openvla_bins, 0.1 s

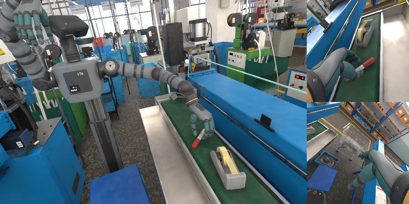R -366 -212 565, 14 90 42, 20 39 -90, 96, tips 15 -12 123, 21 106 124, 4 106 125, -13 107 122, -28 104 102. L 202 143 728, -1 96 28, -70 -21 69, 27, tips 15 -28 124, 21 -69 125, 4 -69 125, -12 -69 122, -28 -71 109. Camera 1420, -14 -90 -42

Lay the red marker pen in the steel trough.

128 128 128 128 128 128 255 128 128 128 128 128 128 128 128 128 128 128 128 128 128 128 128 131 129 128 128 128 61 128 129 129 128 128 128 128 128 128 128 128 128 128 128 128
